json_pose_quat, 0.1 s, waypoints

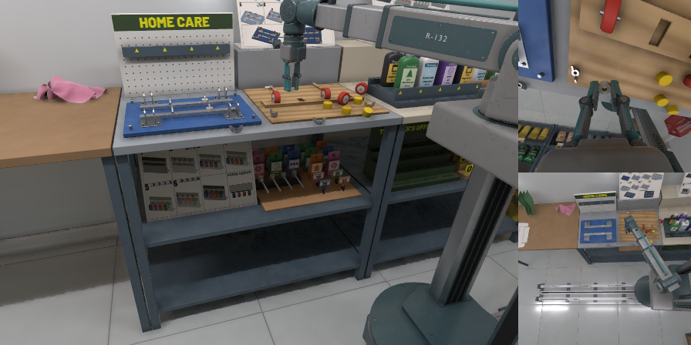R 348 -550 903, -1 0 -100, -95 -32 1, 20. Base. Camera 744 518 1202, -23 -84 -49, -97 25 1
{"arm": {"position": [0.348, -0.550, 0.903], "rotation": [0.002, 0.814, -0.581, -0.004], "gripper": 0.020}, "base": [0.000, 0.000, 0.000]}

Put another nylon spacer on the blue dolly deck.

{"arm": {"position": [0.440, -0.554, 0.903], "rotation": [-0.001, 0.824, -0.566, -0.001], "gripper": 0.000}}
